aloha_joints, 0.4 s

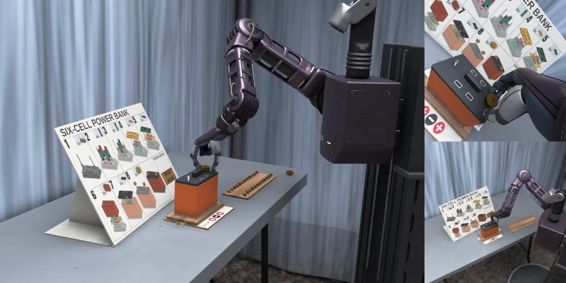R joints 126 9 -130 121 75 -68 132, 449 -18 123, -1 -1 -100, 93 -37 -1, 29, tips 13 19 104, 20 60 106, 5 60 106, -8 34 54, -18 33 49. Torso joints 575. Base. Camera 561 1273 505, -10 -97 -23, -100 9 3
[2.201, 0.164, -2.268, 2.118, 1.304, -1.183, 2.311, 0.36, 0.013, 0.019, 0.104, 0.020, 0.060, 0.106, 0.005, 0.060, 0.106, -0.008, 0.034, 0.054, -0.018, 0.033, 0.049, 0.575, 0.000, 0.000, 0.000]

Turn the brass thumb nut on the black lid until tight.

[2.116, 0.490, -2.233, 2.215, 0.966, -0.850, 1.603, 0.33, 0.013, 0.021, 0.104, 0.020, 0.057, 0.106, 0.005, 0.057, 0.105, -0.008, 0.034, 0.055, -0.018, 0.033, 0.049, 0.575, 0.000, 0.000, 0.000]
